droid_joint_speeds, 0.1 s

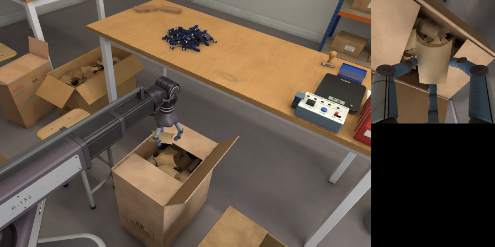R joints -42 114 114 0 -90 -3, 546 448 571, 0 0 -100, 71 70 0, 70, tips 0 -43 147, 37 22 146, -37 21 147. Torso joints 337. Camera 431 -339 1392, 18 71 -68, 98 -17 7

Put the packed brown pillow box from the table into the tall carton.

[0.00, 0.000, 0.000, 0.00, 0.00, 0.00, 0.61, 0.000, 0.000, 0.000, 0.000, 0.000, 0.000, 0.000, 0.000, 0.000, -0.100]
